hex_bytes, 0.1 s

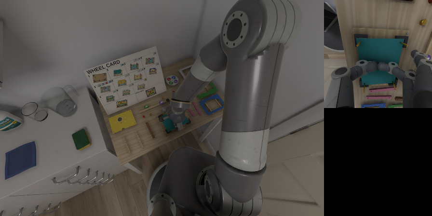R 71 831 354, -4 100 8, -44 -9 89, 0, tips 0 -13 157, 30 94 176, 0 9 159, -30 100 175. Base. Head 20 62. Camera 860, 0 88 47, 100 0 0

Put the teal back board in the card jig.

7F280380A800800800FFE800800800800800800800800800800800800800800800800800
